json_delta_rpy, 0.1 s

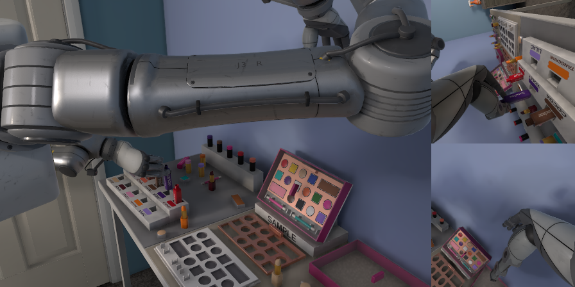R 643 -264 422, 0 0 -100, 100 0 0, 104, tips 9 -10 133, 25 112 135, 7 113 135, -11 113 131. L 500 122 118, 89 -15 -42, 17 99 1, 6, tips 16 -34 134, 17 -63 135, 7 -49 68, -11 -46 60. Camera -79 -683 614, 64 66 -39, 71 -71 -3

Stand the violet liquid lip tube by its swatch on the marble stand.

{"left": {"grip": 0.00, "thumb": {"thumb_x": -1.0, "thumb_y": 2.1, "thumb_z": 0.2}, "index": {"index_x": -1.0, "index_y": -3.0, "index_z": 1.0}}}
